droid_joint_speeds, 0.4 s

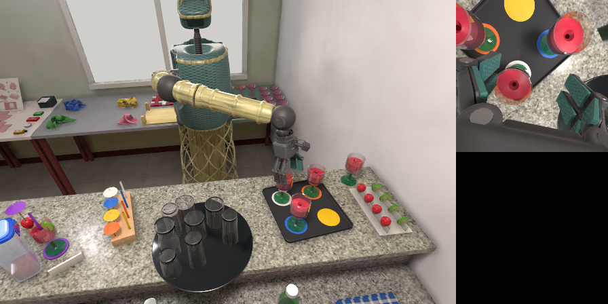R joints 110 -7 73 55 -69 -73 20, 880 303 1281, 20 15 -97, 63 -78 1, 96. Torso joints 808. Base. Camera 1573 9 1954, -79 7 -61, 11 99 -2

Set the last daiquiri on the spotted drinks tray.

[0.15, 0.18, 0.04, 0.60, 0.17, -0.22, 0.18, 0.14, 0.000, 0.000, 0.000, 0.000]
